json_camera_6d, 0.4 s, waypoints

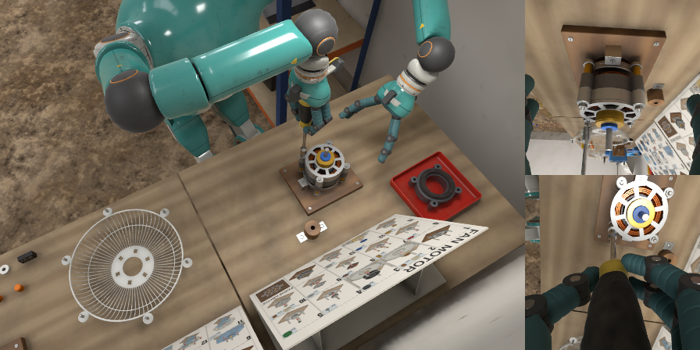R 91 -116 823, 3 47 88, 67 64 -37, 15, tips 0 -17 145, 12 15 145, -12 16 146. L 249 -99 946, -48 64 60, 49 76 -43, 126, tips 0 75 146, 12 -74 147, -12 -74 147. Base. Camera 930, -3 -47 -88
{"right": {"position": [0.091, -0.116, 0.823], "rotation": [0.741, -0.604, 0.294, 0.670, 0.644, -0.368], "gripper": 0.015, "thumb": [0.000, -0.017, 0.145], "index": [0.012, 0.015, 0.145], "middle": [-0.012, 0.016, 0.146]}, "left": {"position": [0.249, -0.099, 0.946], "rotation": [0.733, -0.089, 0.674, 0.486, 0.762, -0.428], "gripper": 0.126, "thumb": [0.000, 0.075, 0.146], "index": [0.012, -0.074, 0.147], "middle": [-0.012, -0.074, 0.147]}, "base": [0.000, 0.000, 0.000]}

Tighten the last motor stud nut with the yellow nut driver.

{"right": {"position": [0.096, -0.114, 0.822], "rotation": [-0.114, -0.874, 0.473, 0.993, -0.116, 0.024], "gripper": 0.000, "thumb": [0.000, 0.005, 0.135], "index": [0.012, -0.003, 0.137], "middle": [-0.012, -0.002, 0.138]}, "left": {"position": [0.249, -0.099, 0.946], "rotation": [0.733, -0.088, 0.675, 0.486, 0.762, -0.428], "gripper": 0.126, "thumb": [0.000, 0.076, 0.146], "index": [0.012, -0.073, 0.146], "middle": [-0.012, -0.073, 0.147]}, "base": [0.000, 0.000, 0.000]}
